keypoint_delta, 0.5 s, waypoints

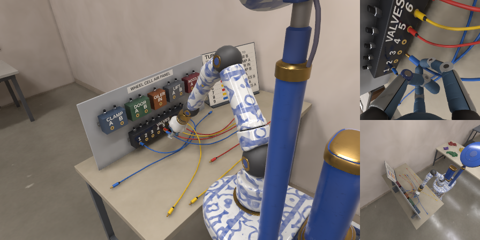R -112 717 1074, -45 78 43, 54 63 -56, 15, tips 0 28 100, 10 2 143, -8 2 143. Base. Camera 814, -5 51 86, 100 9 0

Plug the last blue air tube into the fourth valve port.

R481512513514510495497491511i487500494m514498491 B500500500
